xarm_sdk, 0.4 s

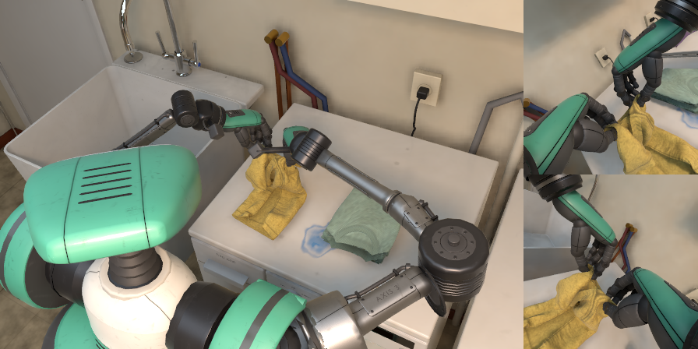R 533 15 1000, 12 21 -97, 83 52 21, 0, tips 17 45 122, 21 61 126, 4 60 126, -12 53 122, -27 54 110. L 537 93 1001, 9 -26 -96, -86 47 -21, 0, tips 17 -44 123, 21 -58 126, 4 -55 126, -13 -50 122, -27 -51 110. Base. Camera -197 -417 1831, 57 40 -71, 50 -86 -9
right.set_servo_cartesian([532.9, 15.0, 999.6, 167.7, -6.5, 123.3])
right.set_gripper_position(2)
right.move_thumb(17.4, 45.0, 121.9)
right.move_index(21.1, 60.7, 125.9)
right.move_middle(3.7, 59.6, 125.5)
right.move_ring(-12.2, 52.9, 121.5)
right.move_little(-27.3, 54.4, 109.6)
left.set_servo_cartesian([537.0, 92.7, 1001.0, -167.5, -10.5, -121.0])
left.set_gripper_position(0)
left.move_thumb(16.9, -44.4, 122.8)
left.move_index(20.9, -58.4, 126.4)
left.move_middle(4.1, -54.8, 125.8)
left.move_ring(-12.7, -49.5, 121.8)
left.move_little(-27.3, -50.8, 109.6)
base.move(0.0, 0.0, 0.0)

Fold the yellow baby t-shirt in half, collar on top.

right.set_servo_cartesian([531.3, 13.8, 996.4, 167.3, -6.3, 123.4])
right.set_gripper_position(0)
right.move_thumb(19.2, 69.7, 108.8)
right.move_index(19.9, 40.7, 117.9)
right.move_middle(4.4, 48.6, 120.5)
right.move_ring(-12.2, 52.8, 121.5)
left.set_servo_cartesian([535.4, 91.4, 997.9, -167.1, -10.2, -121.1])
left.move_thumb(16.4, -54.0, 118.8)
left.move_index(20.8, -47.1, 122.1)
left.move_middle(4.5, -50.2, 123.6)
left.move_ring(-12.6, -49.6, 121.7)
left.move_little(-27.2, -50.8, 109.6)
